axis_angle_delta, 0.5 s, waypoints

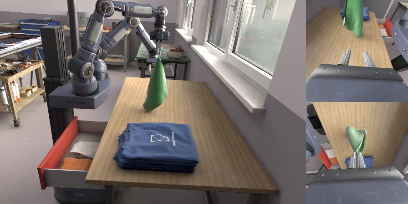R 489 -79 1173, 3 -17 -98, 100 -2 3, 3. L 472 181 981, -2 -86 -50, -100 2 0, 40. Base. Camera 424 -1348 1421, 4 91 -41, 100 -1 7

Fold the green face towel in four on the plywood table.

right position: 0.0 0.0 0.0; gripper: 0.0
left position: 3.7 -6.5 0.0; rotation: 0.87 -0.42 -0.28 0.5
base: 0.0 0.0 0.0
